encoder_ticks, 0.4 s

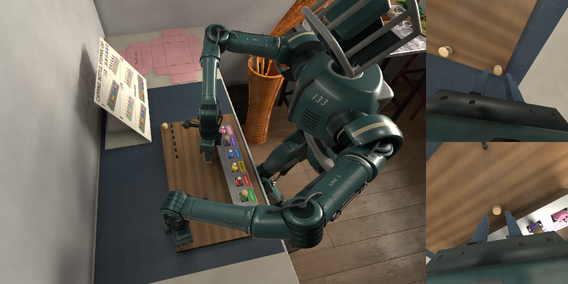R joints 101 18 -111 98 -82 71 97, 432 -32 73, 1 0 -100, -35 -94 -1, 35. L joints 98 34 -113 67 -76 75 -143, 577 256 73, 0 0 -100, -12 99 0, 35. Torso joints 369. Base. Camera 551 572 914, -14 -61 -78, -98 22 0
3199,2248,780,3160,1120,2853,3153,35,3159,2433,760,2812,1178,2905,426,35,369,0,0,2048

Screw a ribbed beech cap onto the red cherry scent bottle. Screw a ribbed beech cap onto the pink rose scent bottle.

3151,2232,758,3136,1082,2826,3071,35,3106,2417,762,2771,1163,2868,344,35,369,0,0,2048
